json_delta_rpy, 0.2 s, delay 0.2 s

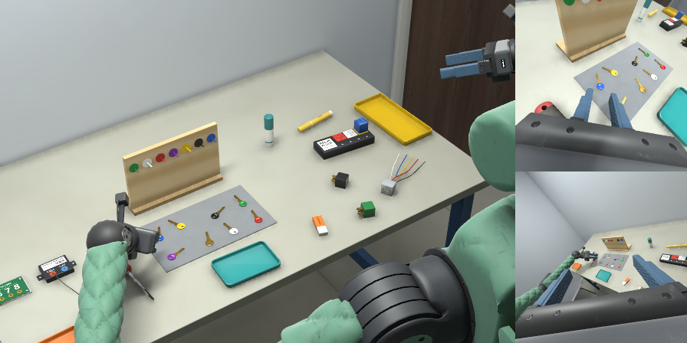R 579 -147 1263, 51 81 -29, 75 -58 -31, 110. L 757 475 864, 62 -49 -62, -62 -78 -1, 30. Camera -673 714 2188, 73 -26 -63, -35 -94 -2

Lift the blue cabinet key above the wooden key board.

{"right": {"position": {"x": 0.0, "y": 0.1, "z": 0.0}}, "left": {"position": {"x": 0.2, "y": 0.2, "z": -0.5}}}
